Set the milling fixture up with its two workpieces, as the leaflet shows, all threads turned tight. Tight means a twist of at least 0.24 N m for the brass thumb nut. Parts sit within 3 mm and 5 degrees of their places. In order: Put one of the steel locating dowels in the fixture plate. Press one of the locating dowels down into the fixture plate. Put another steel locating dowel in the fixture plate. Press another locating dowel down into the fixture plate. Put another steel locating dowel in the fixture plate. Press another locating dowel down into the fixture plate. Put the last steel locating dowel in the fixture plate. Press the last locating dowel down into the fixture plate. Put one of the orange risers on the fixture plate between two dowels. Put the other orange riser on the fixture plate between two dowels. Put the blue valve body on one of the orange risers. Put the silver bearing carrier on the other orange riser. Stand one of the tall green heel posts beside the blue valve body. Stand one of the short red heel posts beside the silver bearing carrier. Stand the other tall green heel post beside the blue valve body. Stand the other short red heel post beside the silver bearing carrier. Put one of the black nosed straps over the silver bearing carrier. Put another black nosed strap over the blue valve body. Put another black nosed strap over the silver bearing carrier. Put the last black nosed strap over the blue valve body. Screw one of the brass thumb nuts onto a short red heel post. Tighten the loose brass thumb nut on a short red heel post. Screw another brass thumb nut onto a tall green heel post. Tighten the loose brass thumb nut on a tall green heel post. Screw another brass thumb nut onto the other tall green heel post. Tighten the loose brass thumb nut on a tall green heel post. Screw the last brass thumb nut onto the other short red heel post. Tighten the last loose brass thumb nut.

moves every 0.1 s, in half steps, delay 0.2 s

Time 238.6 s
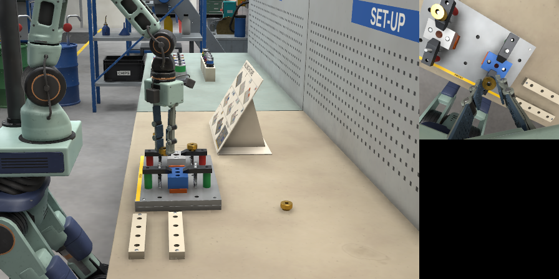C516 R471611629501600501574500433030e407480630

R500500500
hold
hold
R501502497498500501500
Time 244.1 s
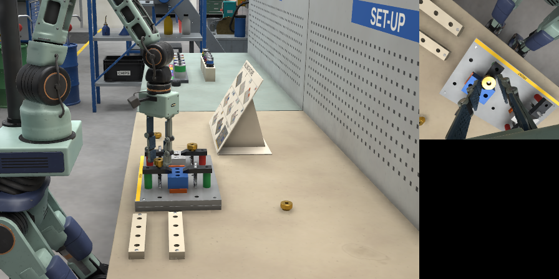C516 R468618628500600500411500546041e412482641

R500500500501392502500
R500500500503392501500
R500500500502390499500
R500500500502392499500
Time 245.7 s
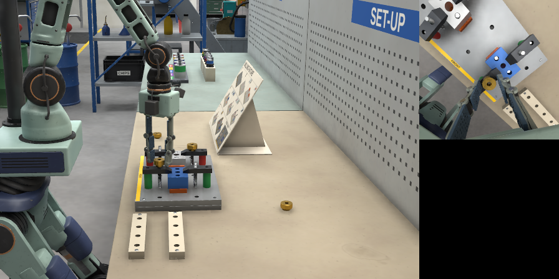C516 R468618628500600500595500470041e412480631

R498500501500390500500
R500500500500392500500
R499500498500392500500
R500500500500390500500
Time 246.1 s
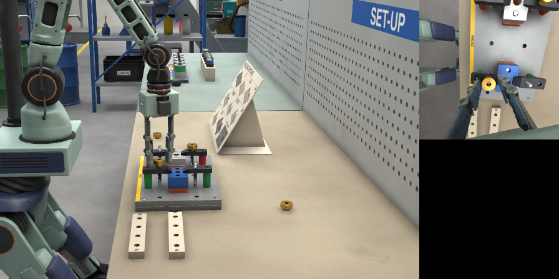C516 R468618628500600500587500550041e412480629

R500500500501398502500
R500500500501436502500
hold
hold
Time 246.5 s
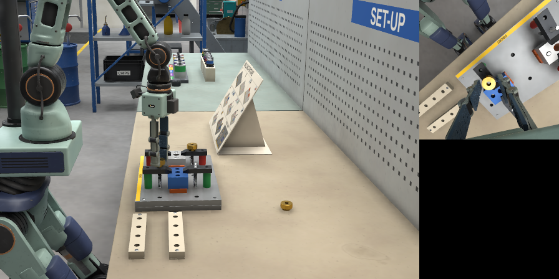C516 R468618628499600500528500596041e412480628

hold
R500500500500512500485
R500500500499526498500
R500500500499550498500
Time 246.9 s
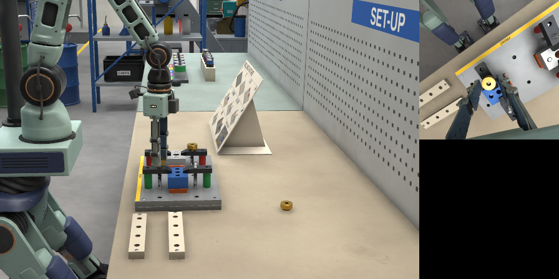C516 R468618628499600500526500597041e412480628

R500500500500572500500
R501500502500590500500
R501500502500604500500e499500512
R501500502500610500494
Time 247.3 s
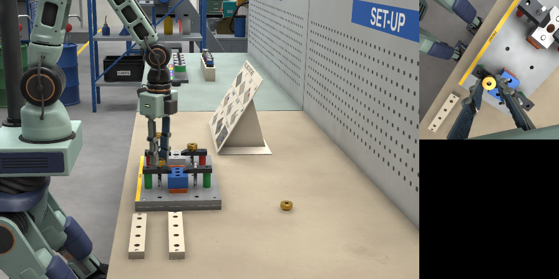C516 R468618627499600500564500577031e412480628

R501500502500610500500
R501500502500608500500
R501500502500610500500
R499500503500610500500
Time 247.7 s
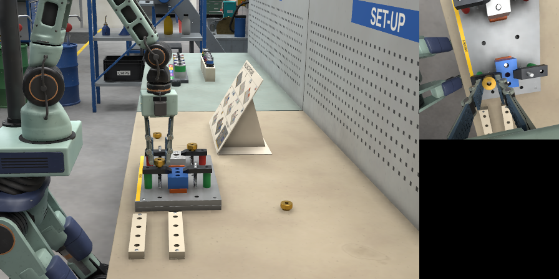C516 R468618627500600500600500506031e412481630

R499500503498608501500
R499500503498608501500
R499500503500610500500
R499500503500610500500
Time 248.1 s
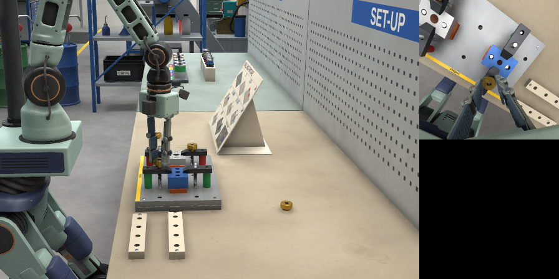C516 R468619627499600500573500431031e412481631

R499500503500608500500
R499500503500610500500
R499500503498610501500e499502516
R499500503498608501500
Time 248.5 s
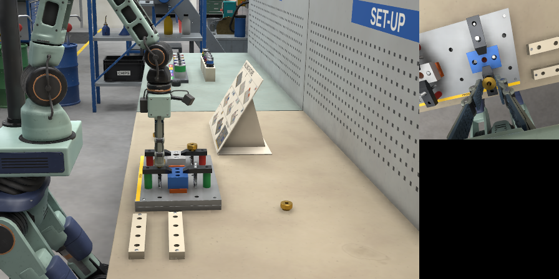C516 R468619627499600501498500400031e412481632

R499500503498610501500
R499500503500608500500
R499500503500608500500
R499500503498608501500
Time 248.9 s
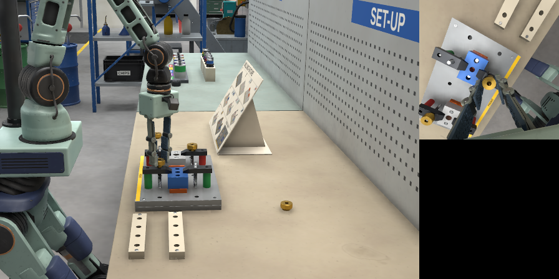C516 R468619627499600500432500426031e412481635

R499500503498608501500
R499500503500608500500e502502521
R499500503500610500500
R499500503500608500500
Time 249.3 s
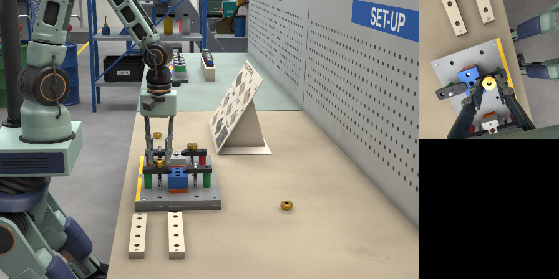C516 R468619627500600500400500510031e412481637

R499500503500608500500
R499500503500608500500
R499500503498608501500
R499500503498610501500
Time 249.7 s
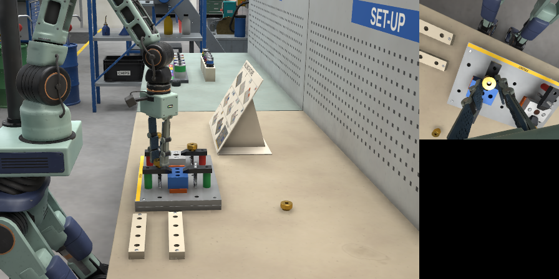C516 R468619627500600500439500579031e413482642

R499500503498602501500e504514549
R499500503500564500500
hold
hold
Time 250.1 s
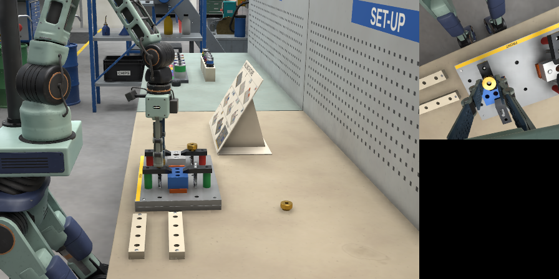C516 R468619627500600500510500599031e413484650

R499500503500488500510
R499500503500474500500
R499500503501450502500
R500500500501426502500
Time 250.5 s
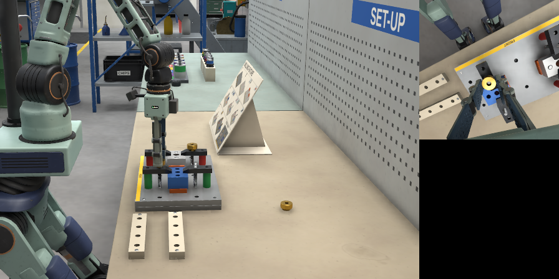C516 R468619627500600500512500599032e413484651

R499500498500408500500
R499500498502396499500
R500500500502392499500
R502500499502394499500
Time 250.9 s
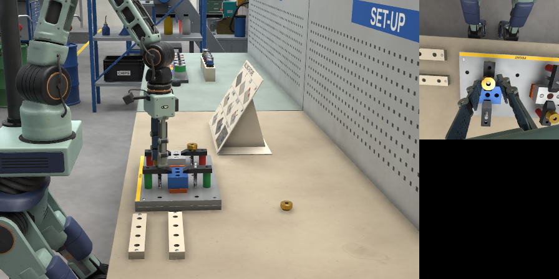C516 R468619628499600500451500587041e413483646

R500500500500390500500
R500500500500392500500
R500500500502392499500
R500500500503394501500
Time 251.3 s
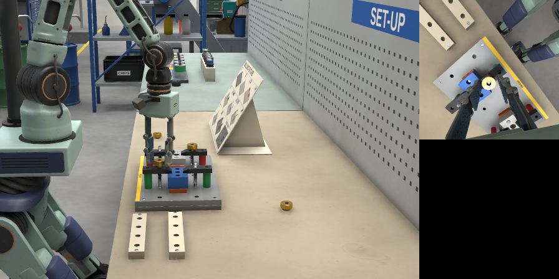C516 R468619628500600500403500523041e413482640

R500498500500392500500
R500500500500394500500
R500500500502394499500
R500500500503392501500
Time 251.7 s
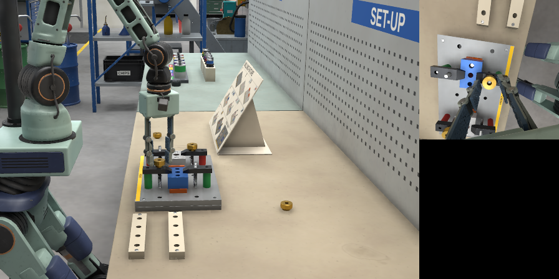C516 R468619628500600500417500445041e412481636

R500500500501390502500
R500500500500390500500
R500500500502392499500
R500500500502390499500
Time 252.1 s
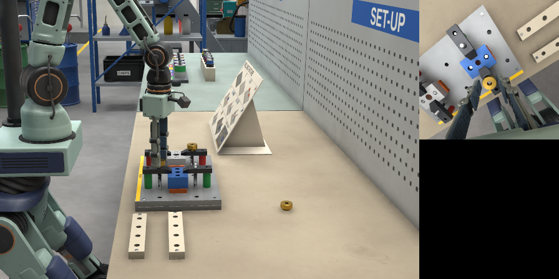C516 R468619628499600500473500404041e413481634

R500500500500392500500
R500500500500394500500
R500500500500390500500
R500500500502390499500
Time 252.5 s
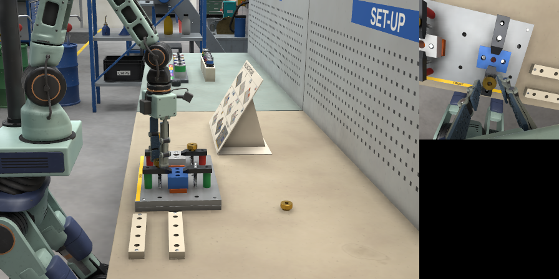C516 R468619628499600500561500420041e412481632

R500500500502394499500
R500500500500392500500
R500500500500390500500
R500500500500390500500
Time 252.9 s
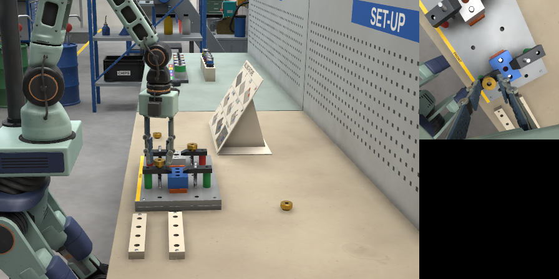C516 R468619628500600501598500480041e412480630

R500500500500392500500
R500500500500392500500
R500500500501392502500e501500502
R500500500501398502500
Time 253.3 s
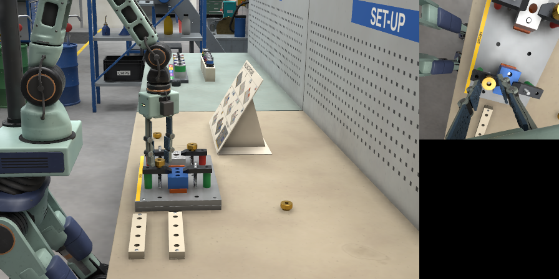C516 R468619628500600500575500566041e412480629

R500500500502438499500
hold
hold
R500500500500500500500
